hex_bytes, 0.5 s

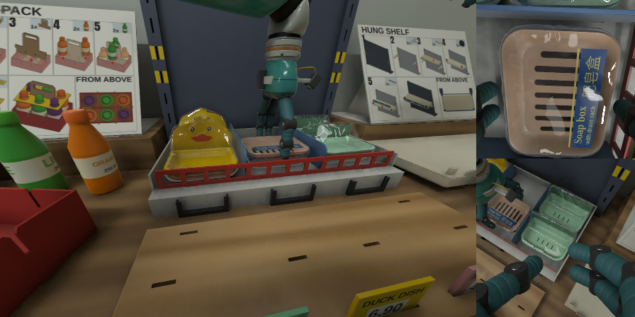R 315 -117 292, -39 83 41, 72 0 69, 23, tips 0 -20 145, 12 19 146, -12 20 146. L 75 115 327, -1 100 0, 16 0 -99, 106, tips 0 63 145, 12 -61 147, -12 -61 147. Base. Head -9 26. Camera 174, 0 44 90, 100 0 0

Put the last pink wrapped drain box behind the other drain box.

800800800800800800D098008008008008008008008008007FD8117DA746817800276800800800800800800800800800800800800800800
